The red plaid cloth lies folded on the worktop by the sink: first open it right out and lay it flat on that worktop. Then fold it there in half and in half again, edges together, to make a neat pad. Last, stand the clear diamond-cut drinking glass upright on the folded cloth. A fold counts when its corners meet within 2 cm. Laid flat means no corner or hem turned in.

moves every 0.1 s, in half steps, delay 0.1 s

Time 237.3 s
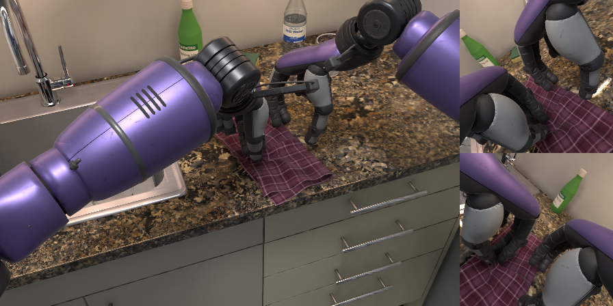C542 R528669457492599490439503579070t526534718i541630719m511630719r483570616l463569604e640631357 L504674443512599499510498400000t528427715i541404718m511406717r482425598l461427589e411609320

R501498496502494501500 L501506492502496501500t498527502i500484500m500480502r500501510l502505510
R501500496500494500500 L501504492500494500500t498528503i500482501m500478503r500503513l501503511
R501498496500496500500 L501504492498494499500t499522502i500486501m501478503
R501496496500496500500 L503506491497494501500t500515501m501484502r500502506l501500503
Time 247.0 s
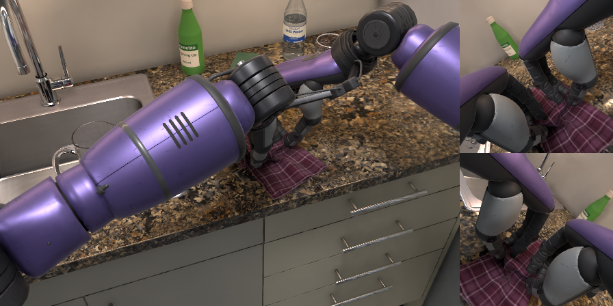C542 R523675453491599493420497559000t527572714i541598718m511598717r482575598l461573589e640632356 L503674439509599507536503407001t528429715i541403719m511401718r483425598l462426589e416614320

R503492499t500508498m499495499 L498496495i499508498m500506498
R504480499i500495499 L498484495t500490497
R503470499m500495498 L499472497
R501464496t501509497i499494498m500495498 L501462498i498508497m500505498
R501456496m500494498 L503454497
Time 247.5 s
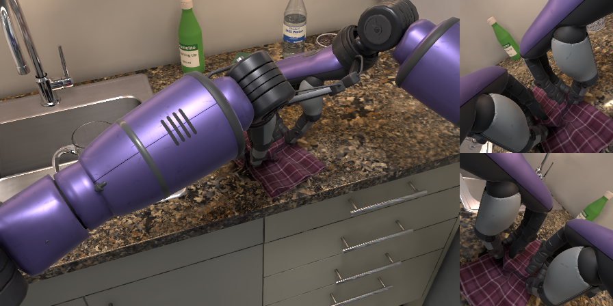C542 R523672454491599493420497560000t527572715i541597719m510597718r482575598l461573589e641631357 L503672438509599507537503407000t528430715i542404719m511403717r483425598l462426589e415613320

R503448497502500501500i499494498 L504450495501500503500t500489496e508474518
R503440497t501510497 L504444495
R505438493502498501500 L502438494501500503500
R505438491 L505436491501500503500m499505498
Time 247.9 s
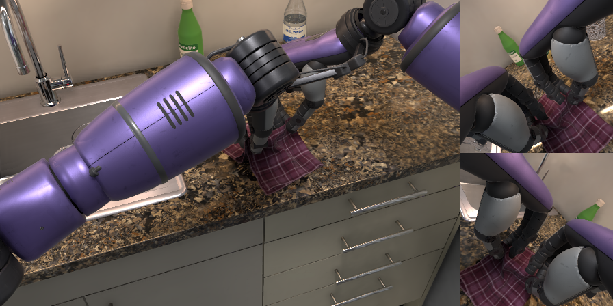C542 R524661453491599495420496560000t527572715i541597718m511596718r482575598l461573589e641628359 L503662438508599508537504407000t527430715i541404719m511404717r483425598l462426589e415609322

R506438489501500503500 L506440489501500503500
R509438486501500503500 L512440485501500503500e510474519
R513438481 L513440481501500503500e511470521
R514440480501498503500 L516440480501502503500
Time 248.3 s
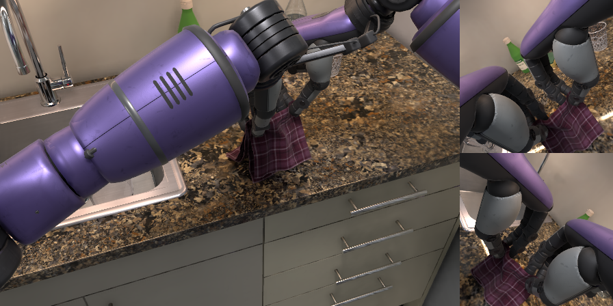C542 R525649451489599497420493560000t527572715i541597719m511596718r482575598l461573589e643626361 L504649436507599510537507407000t527430715i541404719m510404717r483425598l462426589e415604325

R513444481 L513444481501502503500
R510464489 L509464486
R504484495498500499500
L501500498497500501500
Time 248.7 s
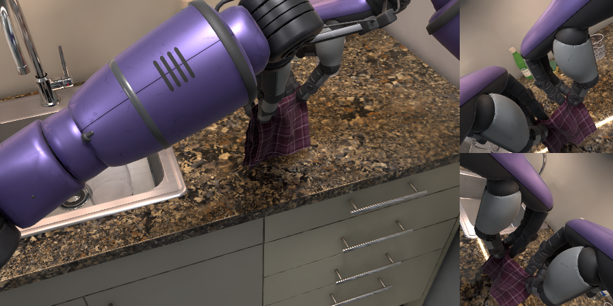C542 R527638448488599499420491559000t527572715i541597719m511597718r482575598l461573589e646624362 L507638433506599512537509407000t527430715i541404719m510404717r483425598l462426589e415600327

hold
hold
hold
hold
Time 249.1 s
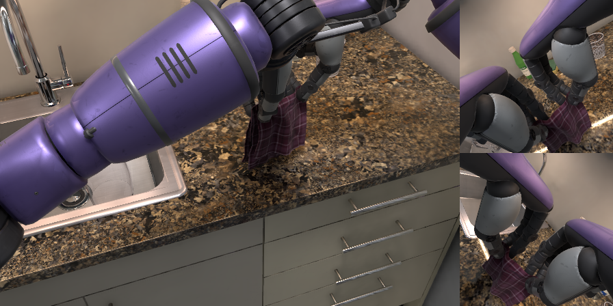C542 R527638448488599498420492559000t527572715i541597719m511597718r482575598l461573589e646623362 L507638433505599511537508407000t527430715i541404719m510404717r483425598l462426589e416599328

hold
hold
hold
hold
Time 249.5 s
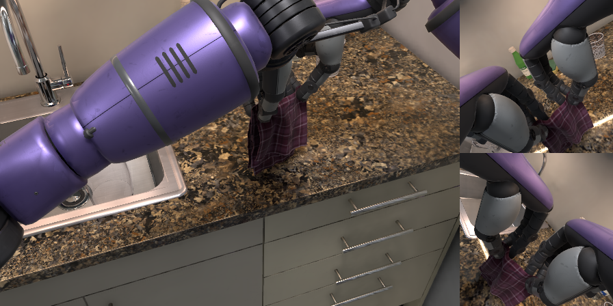C542 R527638448488599498420492559000t527572715i541597719m511597718r482575598l461573589e646623362 L507638433505599511537508407000t527430715i541404719m510404717r483425598l462426589e416599328

hold
hold
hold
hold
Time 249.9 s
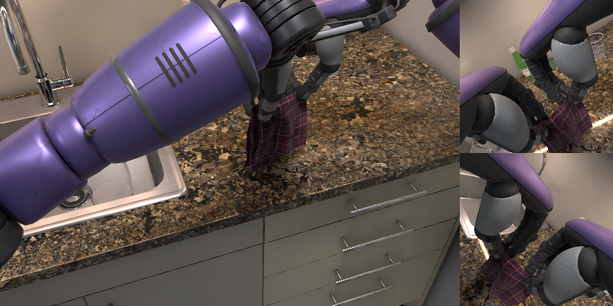C542 R527638448488599498420492559000t527572715i541597719m511597718r482575598l461573589e646623362 L507638433505599511537508407000t527430715i541404719m510404717r483425598l462426589e416599328

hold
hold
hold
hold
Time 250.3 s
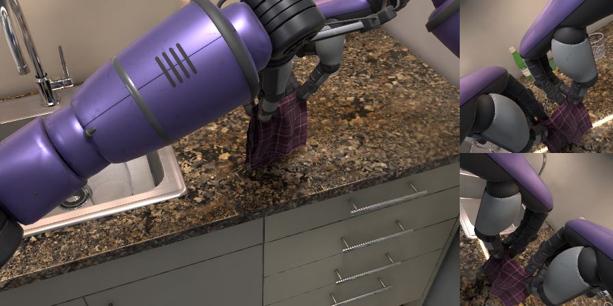C542 R527638448488599498420492559000t527572715i541597719m511597718r482575598l461573589e646623362 L507638433505599511537508407000t527430715i541404719m510404717r483425598l462426589e416599328

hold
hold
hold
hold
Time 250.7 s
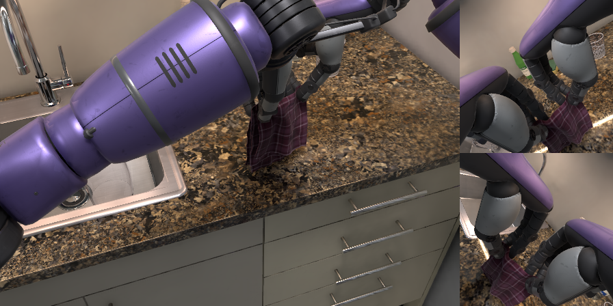C542 R527638448488599498420492559000t527572715i541597719m511597718r482575598l461573589e646623362 L507638433505599511537508407000t527430715i541404719m510404717r483425598l462426589e416599328

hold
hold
R484508520 L482508519
R466518541 L466518541
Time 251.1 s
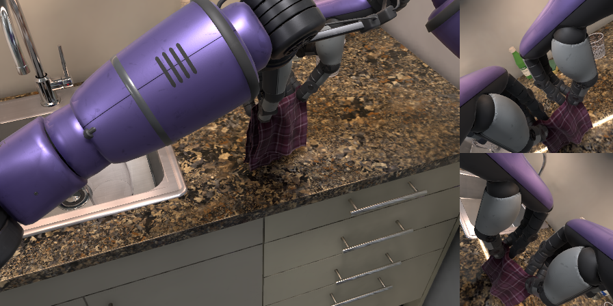C542 R527638448488599498420492559000t527572715i541597719m511597718r482575598l461573589e646623362 L507638433505599511537508407000t527430715i541404719m510404717r483425598l462426589e416599328

R457526553 L455526554
R458528551 L456528552e496500499
R465526543 L465528543e497502497
R471528534 L470526536
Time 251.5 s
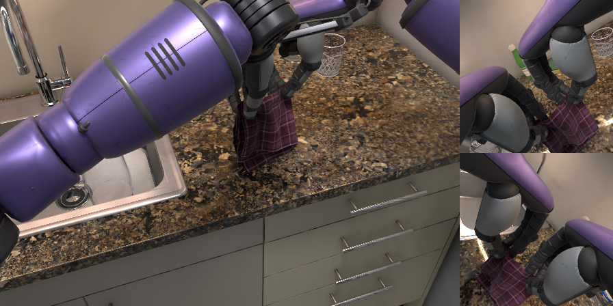C542 R519643459489599495419494559000t527572715i541597719m511596718r482575598l461573589e636618366 L499643443505599509536507407000t527430715i541404719m510404717r483425598l462426589e415599327

R472530535 L471532534
R473534533 L471534532
R484522520 L482522519
hold
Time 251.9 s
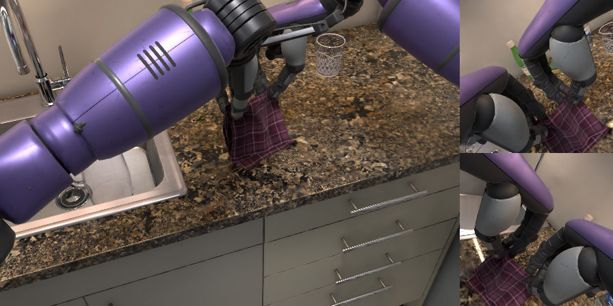C542 R513650467489599495419494559000t527572715i541597719m511596718r482575598l461573589e628615367 L493650452505599509536507407000t527430715i541404719m510404717r483425598l462426589e414600326

hold
hold
hold
hold
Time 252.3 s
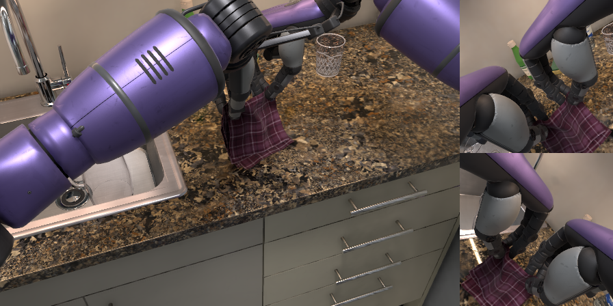C542 R513650467488599498420492559000t527572715i541597719m511596718r482575598l461573589e629616366 L492650452505599511536508407000t527430715i541404719m510404717r483425598l462426589e413601326

hold
hold
hold
hold
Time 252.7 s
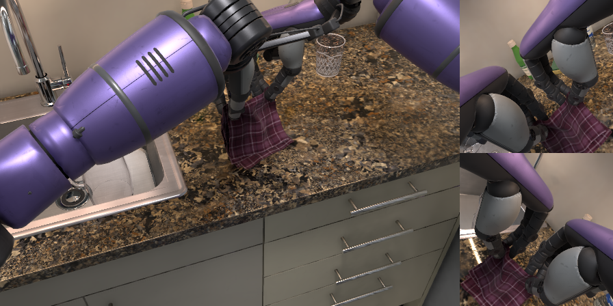C542 R512651468488599498420492559000t527572715i541597719m511596718r482575598l461573589e629617366 L492651452505599511537508407000t527430715i541404719m510404717r483425598l462426589e413601326

R501500498
hold
hold
hold
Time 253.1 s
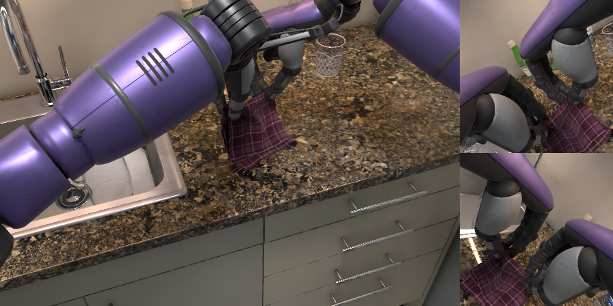C542 R512651468488599498420492559000t527572715i541597719m511596718r482575598l461573589e629617366 L492651453505599511537508407000t527430715i541404719m510404717r483425598l462426589e413601326

R490518511503500503500 L490520511505500504500
R480540525509500505500 L480540525508500507500
R476554532510500508500 L474556531508500507500
R476550532512500509500 L474550531511500506500e511518498
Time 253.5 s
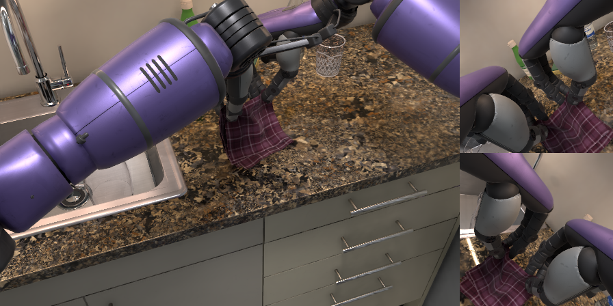C542 R510655470486599500420489559000t527572715i541597718m511596718r482575598l461573589e627617366 L490655455503599513536512407000t527430715i541404719m510404717r483425598l462426589e414602325

R480542525512500509500 L478542524511500506500e511516498
R482534519512502509500 L480534520511500506500e513514498
R484532522512502509500 L480534520511500506500
R484534520511502506500 L482534519511500504500
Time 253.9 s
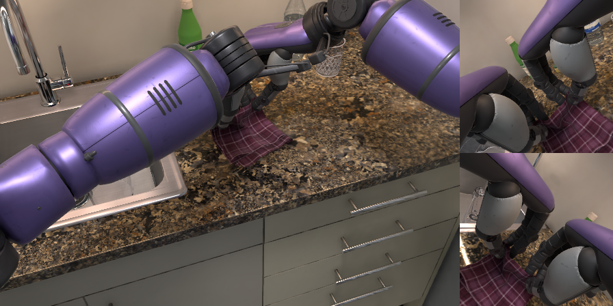C542 R505665477481598505420482557000t527572715i541597719m511596718r482575598l461573589e623620364 L485665462498598519535518408000t527430715i541404719m510404717r483425598l462426589e414605324

R490522511 L490522511
R497506501 L496506501
hold
R504496495
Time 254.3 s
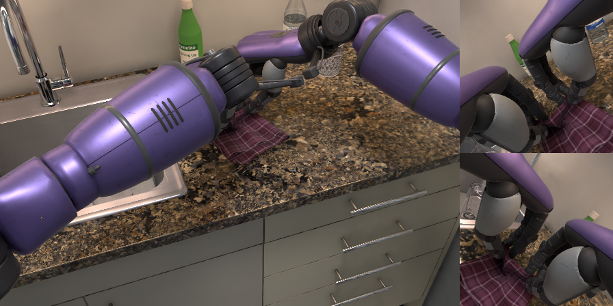C542 R502670481479597509421478557000t527572715i541597719m511597718r482575598l461573589e621621363 L482670466497597523535523409000t527430715i541404719m510404717r483425598l462426589e414608323

hold
L498502499
hold
hold
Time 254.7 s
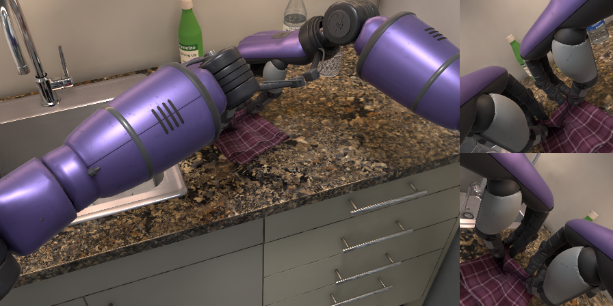C542 R502670481479597510421477557000t527572715i541597719m511596718r482575598l461573589e621622362 L482670466496597523535523409000t527430715i541404719m510404717r483425598l462426589e414608323

hold
hold
R501492498 L501494498
R501468498496500499500 L500470500496500499500
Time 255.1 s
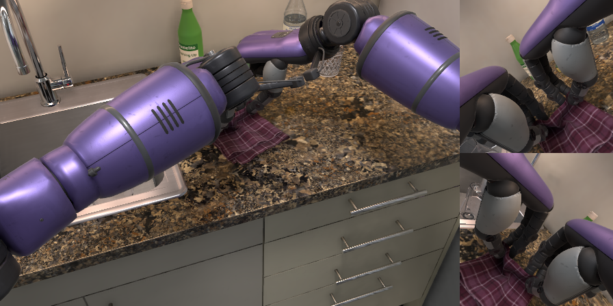C542 R502670481479597510421477557000t527572715i541597719m511596718r482575598l461573589e621622362 L482670465496597523535523409000t527430715i541404719m510404717r483425598l462426589e414608323

R498440499493500495500 L498442499493500495500
R497424501492500493500 L497424501492500493500e511458528
R496426501491500490500 L496428501489500494500
R497430501490500492500 L497430503489500494500
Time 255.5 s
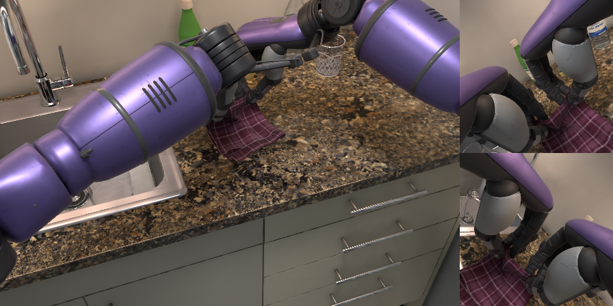C542 R502661481481598506421481558000t527572715i541597719m511597718r482575598l461573589e619616366 L482661466499598520536519409000t527430715i541404719m510404717r483425598l462426589e413603325

R499430502490500492500 L499432502490500492500
R500428500490500492500 L500430500490500492500
R499428496492500493500 L501432496489500494500e519458524
R513450481494500494500 L512452483491500495500
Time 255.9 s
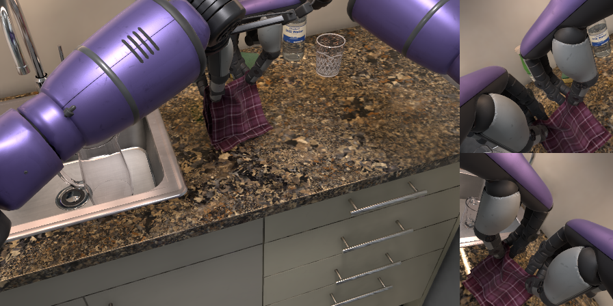C542 R502647481487599498420490559000t527572715i541597719m511596718r482575598l461573589e614603371 L482647466505599513537510407000t527430715i541404719m510404717r483425598l462426589e413596328

R528480465496500494500t501511497 L526478465495500496500
R539506452497500497500 L539506450496500499500
R543518447i499494498m500494498e534530495 L541518447
R543522447i498493498m500493497 L541522447
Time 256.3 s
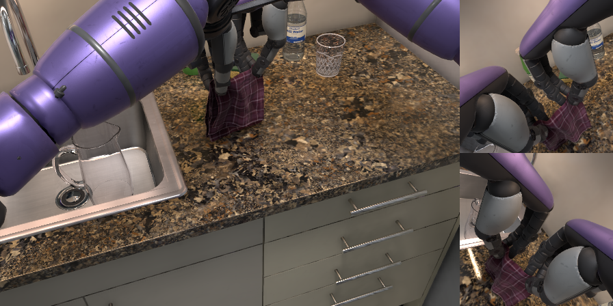C542 R507641475491599496420495560000t527572716i541597719m511597718r482575598l461573589e618604372 L487641460508599508537505407000t527430715i541404719m510404717r483425598l462426589e413593329

R541522451494498498500 L541522447496502499500
R539518450t501511496 L540518449
R536516454t501512496m499493497 L537514452e518510504
R524510470 L522510468
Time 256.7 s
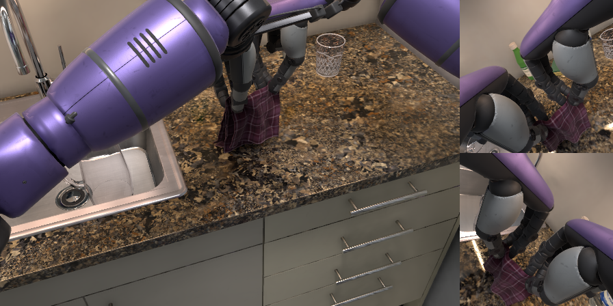C542 R515645464491599496420495560000t527572716i541597719m511596718r482575598l461573589e631615368 L495645449509599509537505407000t527430715i541404719m510404717r483425598l462426589e413599327

L509502488497500501500
hold
Ri499492497
L501498496
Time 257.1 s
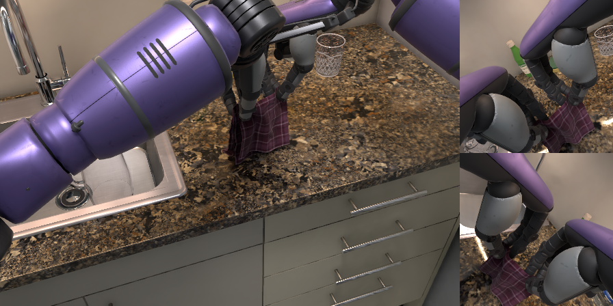C542 R518646460491599495420496560000t527572716i541597719m511596718r482575598l461573589e634617366 L498646446508599508537505407000t527430715i541404719m510404717r483425598l462426589e413599327

hold
hold
hold
hold
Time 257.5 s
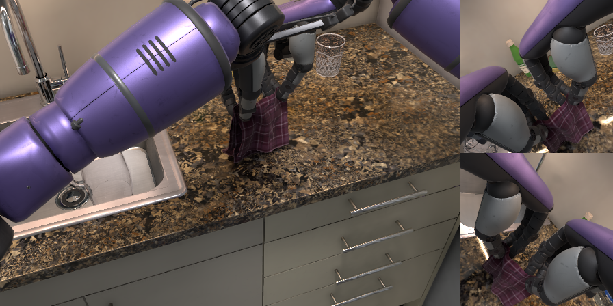C542 R518646460492599494420497559000t527572716i541597719m511596718r482575598l461573589e633616367 L498646445508599507537504407000t527430715i541404719m510404717r483425598l462426589e413599327

R501498496
hold
hold
hold
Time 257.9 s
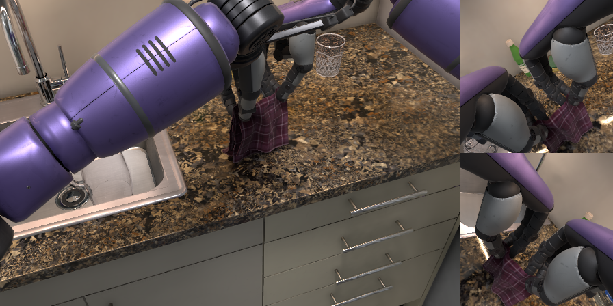C542 R518646460492599494420497559000t527572716i541596719m511596718r482575598l461573589e633616367 L498646445508599507537504407000t527430715i541404719m510404717r483425598l462426589e413599327

hold
R497508503 L497508501
R493516508 L493518508
R486520514 L487522512
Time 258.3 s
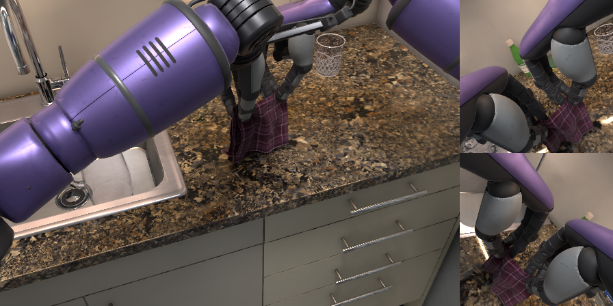C542 R517648461492599494419497559000t527572716i541596719m511596718r482575598l461573589e633616367 L497648446508599507537504407000t527430715i541404719m510404717r483425598l462426589e414599327

R486518516 L486518516
R489518513 L486516514
R492518510 L490520509
R494522506 L494526506
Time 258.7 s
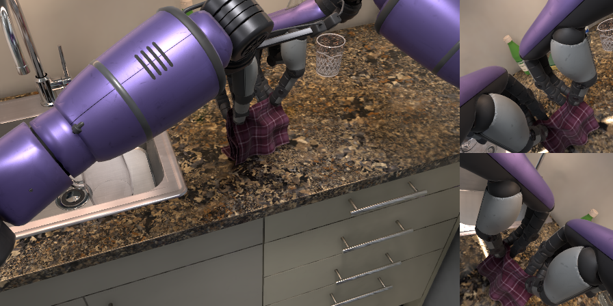C542 R515653465492599492419498559000t527572716i541596719m511596718r482575598l461573589e629615367 L494652450508599506537503407000t527430715i541404719m510404717r483425598l462426589e414600326

R497524503 L497528503
R500516500 L498518499
hold
hold
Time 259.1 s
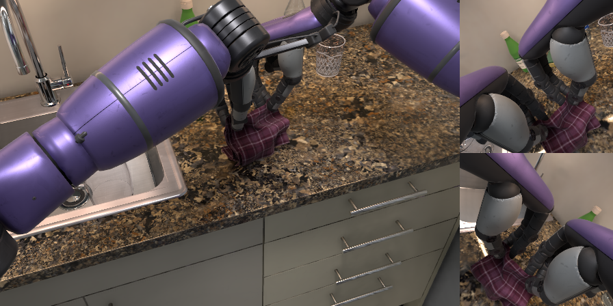C542 R514657466492599493419498559000t527572716i541596719m511596718r482575598l461573589e628616367 L494657451508599507537503407000t527430715i541404719m510404717r483425598l462426589e414603325

hold
hold
hold
hold
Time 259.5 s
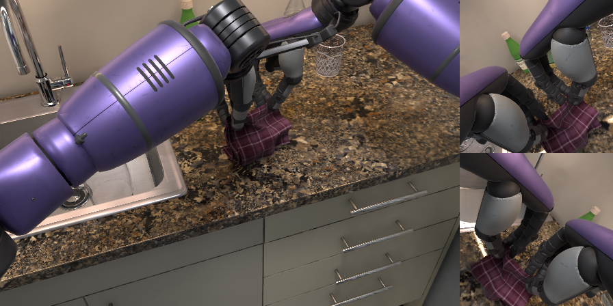C542 R514657466492599494420497559000t527572716i541596719m511596718r482575598l461573589e628617366 L494657451508599507537504407000t527430715i541404719m510404717r483425598l462426589e414603325

hold
hold
R509476486 L509476486
R520454475 L518454473e509482512
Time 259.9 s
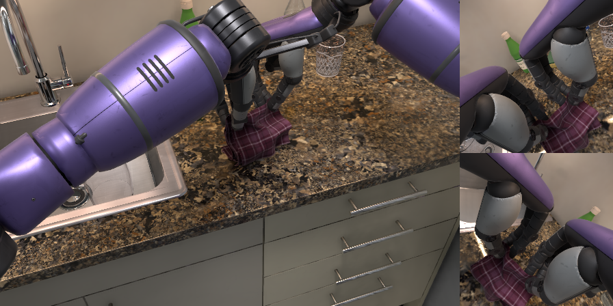C542 R514657466492599494420497559000t527572716i541596719m511596718r482575598l461573589e628617366 L494657450508599507537504407000t527430715i541404719m510404717r483425598l462426589e414603325

R524438468 L525438467
R525440467 L525440467
R520444473499498502500 L520446473
R512450483 L514450484499502502500
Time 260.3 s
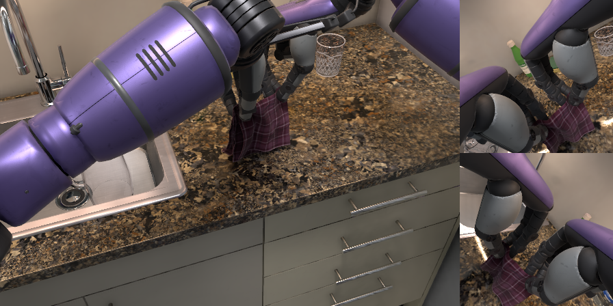C542 R519645459491599496420495560000t527572716i541596719m511596718r482575598l461573589e634617366 L498645444508599509537505407000t527430715i541404719m510404717r483425598l462426589e413600326

R494472511 L495472509
R472498535495500496500 L474500531496500501500e510486512
R458520551495500496500 L456524550494500498500e509490510
R456526552 L454530556
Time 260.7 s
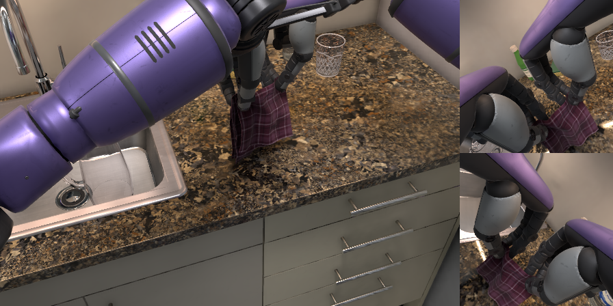C542 R516641463491599494420496559000t527572716i541596719m511596718r482575598l461573589e632614368 L496641447507599508537504407000t527430715i541404719m510404717r483425598l462426589e414596328

R468516541 L465518543
R482506525 L482508525
R500500506 L500502506
R516500491 L514502490
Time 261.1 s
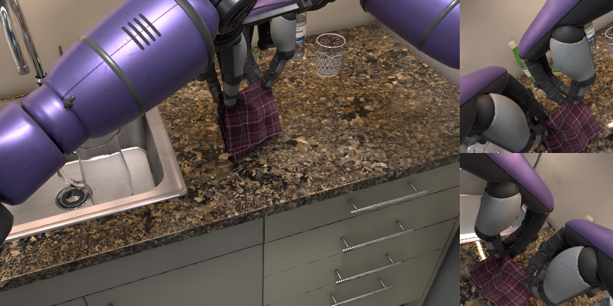C542 R510645471492599491419499559000t527572716i541596719m511596718r482575598l461573589e621605371 L490645456509599505536502407000t527430715i541404719m510404717r483425598l462426589e414595329

R526500482 L523500483
R524498481 L524496481
R513496488 L514496486
hold
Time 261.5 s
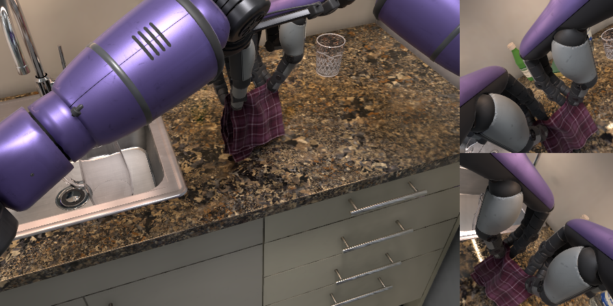C542 R514645468491599495420496560000t527572716i541596719m511596718r482575598l461573589e627611369 L494645453508599508537504407000t527430715i541404719m510404717r483425598l462426589e415597328

hold
L501500498
hold
hold
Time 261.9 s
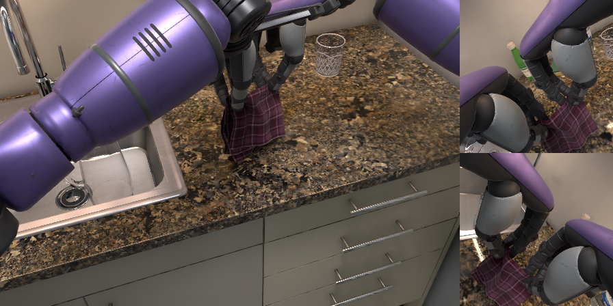C542 R514646469491599494420497559000t527572716i541596719m511596718r482575598l461573589e627611369 L494646453508599507537504407000t527430715i541404719m510404717r483425598l462426589e415597328

hold
hold
hold
hold
hold
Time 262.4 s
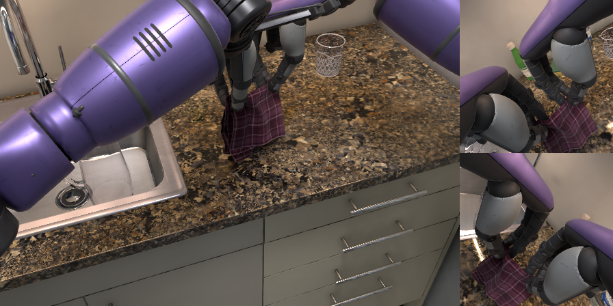C542 R514646468491599494420497559000t527572716i541596719m511596718r482575598l461573589e627611369 L494646453508599507537504407000t527430715i541404719m510404717r483425598l462426589e415597328

hold
R503478486 L503478486
R508460473502500501500 L508460473502500501500
R516454461503500503500 L516454461503500503500e502484507
R523464455 L525466454503500503500
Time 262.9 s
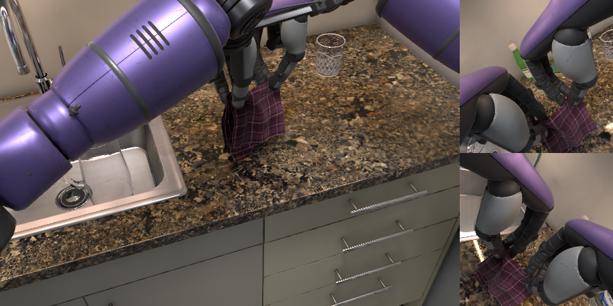C542 R515642466491599495420496560000t527572716i541596719m511596718r482575598l461573589e629612369 L494642451508599508537505407000t527430715i541404719m510404717r483425598l462426589e414597328

R531478456501498503500 L531478456
R535488457 L534488455499502504500
R536490454498498499500 L534490453499502504500
R534486455498498499500 L536488454
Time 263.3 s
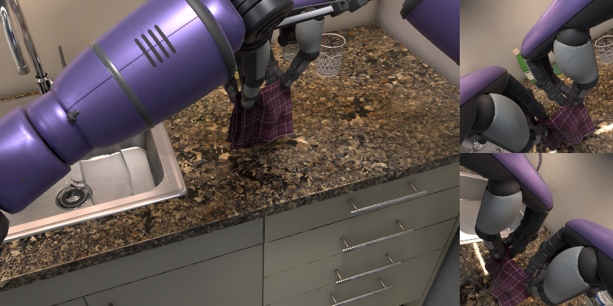C542 R520637457488599499420491560000t527572716i541596719m511596718r482575598l461573589e638618366 L500637442506599512537508407000t527430715i541404719m510404717r483425598l462426589e413596328

R521490471 L524492470497500501500
R508498490 L509498488
hold
hold
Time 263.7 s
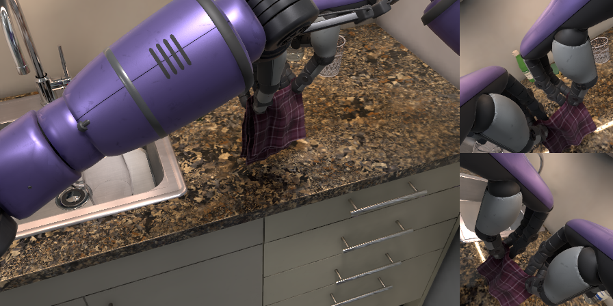C542 R525635451487599500420490559000t527572716i541596719m511596718r482575598l461573589e643621364 L505635436505599513537510408000t527430715i541404719m510404717r483425598l462426589e415597328

hold
hold
hold
hold
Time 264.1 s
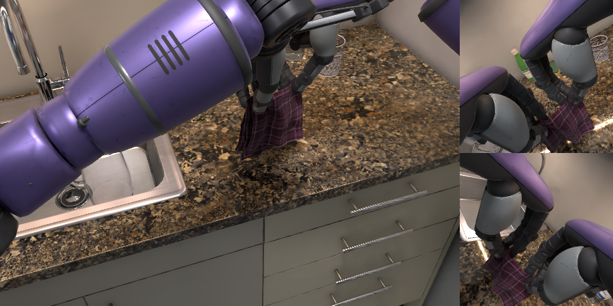C542 R525635451488599498420492559000t527572716i541596719m511596718r482575598l461573589e643620364 L505635436506599511537508407000t527430715i541404719m510404717r483425598l462426589e415597328

hold
hold
hold
hold
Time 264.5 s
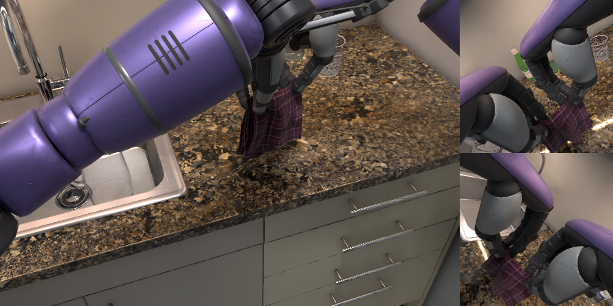C542 R525635451488599497420492559000t527572716i541596719m511596718r482575598l461573589e643620364 L505635436506599511537508407000t527430715i541404719m510404717r483425598l462426589e415597328

hold
hold
R486512516 L486514516
R470528536 L472530537e500500500
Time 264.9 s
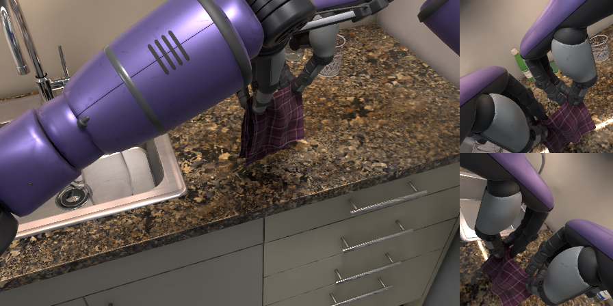C542 R525635451489599498420492559000t527572716i541596719m511596718r482575598l461573589e643620364 L505635436506599511537508407000t527430715i541404719m510404717r483425598l462426589e415597328

R459536549 L458538551
R457532553 L455532554
R462526546 L459524547
R466526541 L464524540
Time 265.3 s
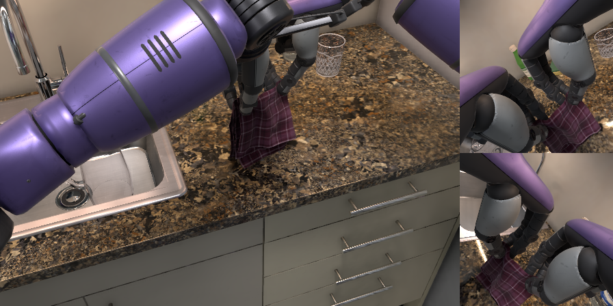C542 R517643461490599495419494558000t527572716i541596719m511596718r482575598l461573589e633616367 L497643446505599509536507407000t527430715i541404719m510404717r483425598l462426589e414597328

R469532538506504502500 L465532538503500499500
R472534535504504501500 L470536536
R490518516 L488518515503498499500
R510494491504502501500 L510496491503498497500
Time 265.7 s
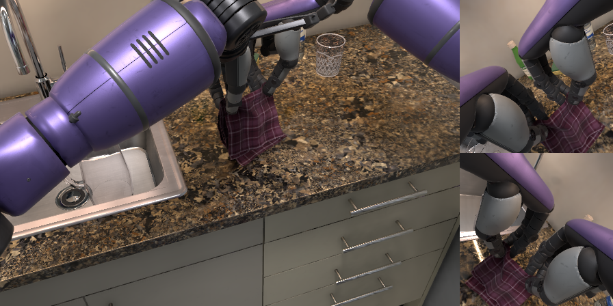C542 R511650470490599494419496559000t527572716i541596719m511596718r482575598l461573589e624611369 L490649455506600508536505407000t527430715i541404719m510404717r483425598l462426589e414598327

R523482477 L521480478e511498506
R523482478 L521482478502500501500
R517490483501500498500 L519488483
R518492485497500497500 L516494485496500499500
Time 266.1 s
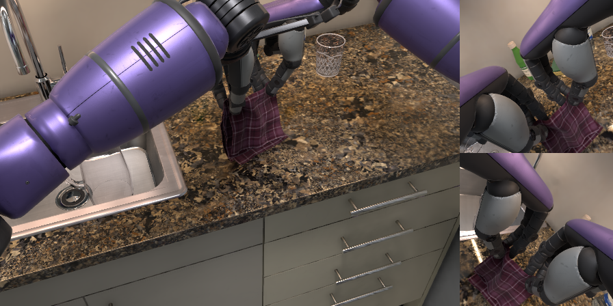C542 R513647468489599496420494560000t527572716i541596719m511596718r482575598l461573589e628614368 L493647453507599509537506407000t527430715i541404719m510404717r483425598l462426589e413598327

R519488482 L519490482
R520484480496498499500 L520484480496500499500
R513488488 L514490486
L504496495
